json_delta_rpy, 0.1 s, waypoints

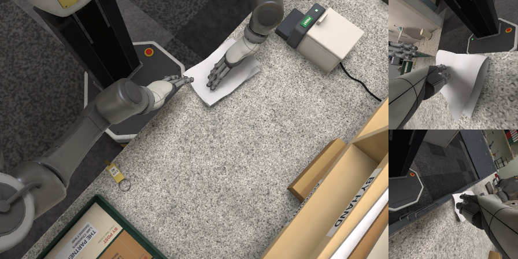R 398 -98 99, 38 -8 -92, -29 93 -21, 38, tips 30 105 101, 29 155 104, 5 162 114, -19 157 105. L 475 167 26, 47 1 -88, 52 80 29, 39, tips 30 -105 101, 29 -155 105, 4 -165 110, -19 -156 105. Camera 623 -233 953, -15 17 -97, 75 66 -1

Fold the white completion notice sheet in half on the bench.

{"right": {"position": {"x": -24.7, "y": 34.2, "z": -19.0}, "rotation": {"roll": 0.1, "pitch": 0.3, "yaw": -3.2}, "thumb": {"thumb_x": 0.0, "thumb_y": 0.0, "thumb_z": 0.1}, "index": {"index_x": 0.0, "index_y": -0.8, "index_z": -0.4}, "middle": {"middle_x": 0.2, "middle_y": 3.8, "middle_z": -4.9}, "ring": {"ring_x": -0.1, "ring_y": 0.4, "ring_z": -0.2}}, "left": {"position": {"x": 0.1, "y": -0.6, "z": 0.4}, "rotation": {"roll": 0.1, "pitch": 0.0, "yaw": 0.3}, "thumb": {"thumb_x": -0.5, "thumb_y": 0.7, "thumb_z": -0.2}, "index": {"index_x": 0.5, "index_y": 0.3, "index_z": -0.7}, "middle": {"middle_x": 0.2, "middle_y": 0.2, "middle_z": -0.8}}}
